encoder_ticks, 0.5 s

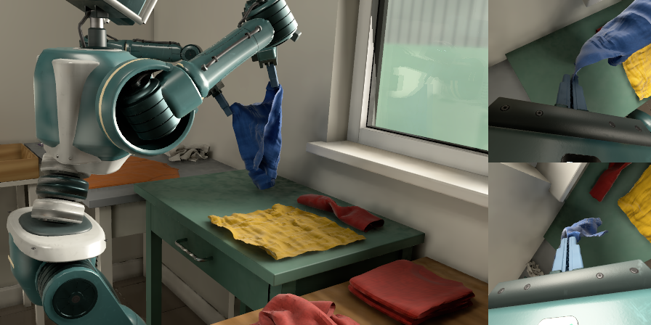R joints 123 5 -101 70 -75 75 104, 549 54 1171, 42 15 -89, -54 -75 -38, 2. L joints 122 63 -116 105 105 -54 -3, 526 251 1059, 44 -37 -82, -65 -76 -1, 2. Torso joints 378. Base. Camera -340 -1106 1291, 55 80 -24, 83 -56 4
3453,2104,897,2844,1197,2906,3230,2,3437,2766,723,3240,3244,1431,2018,2,378,0,0,2048

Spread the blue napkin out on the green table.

3438,2103,898,2840,1179,2911,3078,0,3430,2720,780,3102,3344,1286,1730,3,378,0,0,2048
